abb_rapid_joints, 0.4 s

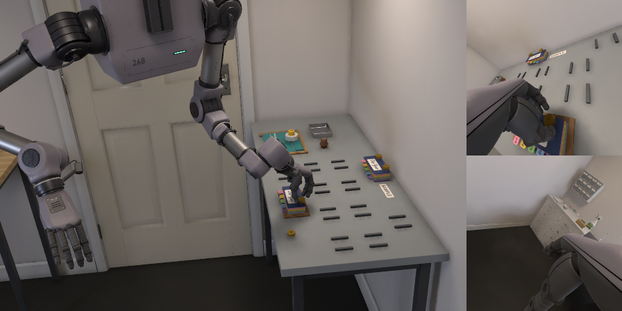R joints -49 58 135 5 -47 54, 304 -370 1028, 0 0 -100, 100 0 0, 96, tips 15 -12 123, 26 105 124, 5 106 125, -16 106 122, -40 102 103. L joints -22 -5 98 -41 -84 108, 239 348 855, 2 -1 -100, 21 -98 1, 31, tips 15 -24 124, 23 -70 125, 5 -69 125, -11 -40 66, -27 -38 59. Torso joints 707. Base. Camera 1332 -520 1709, -78 45 -45, 53 84 -8
T_ROB_R: MoveAbsJ [-48.7,57.6,134.7,4.8,-47.1,54.2], vmax, fine, tool0;
T_ROB_R: g_MoveTo 96.0;
T_ROB_R: Set_thumb [15.0,-12.1,123.1];
T_ROB_R: Set_index [25.9,105.4,124.4];
T_ROB_R: Set_middle [5.0,106.3,125.3];
T_ROB_R: Set_ring [-16.1,106.2,121.7];
T_ROB_R: Set_little [-39.7,102.0,103.2];
T_ROB_L: MoveAbsJ [-21.6,-5.1,97.6,-40.8,-84.5,107.8], vmax, fine, tool0;
T_ROB_L: g_MoveTo 30.9;
T_ROB_L: Set_thumb [14.8,-23.7,124.4];
T_ROB_L: Set_index [22.5,-69.9,125.0];
T_ROB_L: Set_middle [5.0,-69.3,124.7];
T_ROB_L: Set_ring [-11.3,-40.0,65.7];
T_ROB_L: Set_little [-27.2,-38.1,59.2];
Set_torso [706.7];
Set_base [0.0,0.0,0.0];

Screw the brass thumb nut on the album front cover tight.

T_ROB_R: MoveAbsJ [-48.7,57.6,134.7,5.0,-47.1,54.1], vmax, fine, tool0;
T_ROB_L: MoveAbsJ [-13.3,-3.4,91.7,-32.3,-101.7,128.0], vmax, fine, tool0;
T_ROB_L: g_MoveTo 23.8;
T_ROB_L: Set_thumb [14.8,-29.2,124.4];
T_ROB_L: Set_index [22.0,-65.9,125.5];
T_ROB_L: Set_middle [5.0,-65.4,125.2];
T_ROB_L: Set_ring [-11.4,-40.0,65.8];
T_ROB_L: Set_little [-27.5,-38.2,58.7];
Set_base [0.1,0.0,0.0];
